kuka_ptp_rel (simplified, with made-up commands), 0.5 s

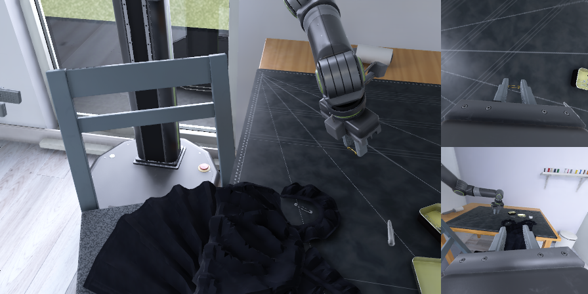R joints 41 1 54 88 -86 85, 604 41 253, -9 99 -10, 98 10 15, 36. L joints 8 46 74 24 -99 -60, 370 616 66, -28 31 -91, 75 66 0, 26. Torso joints 758. Camera 1072 467 607, -76 -14 -64, -18 98 0

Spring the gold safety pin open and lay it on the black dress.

R: PTP_REL {A1 1.71, A2 -0.21, A3 4.87, A4 -10.61, A5 -2.15, A6 1.79}
L: PTP_REL {A1 0.56, A2 -1.81, A3 13.78, A4 7.81, A5 -5.37, A6 3.14}
L: GRIP(17.0)
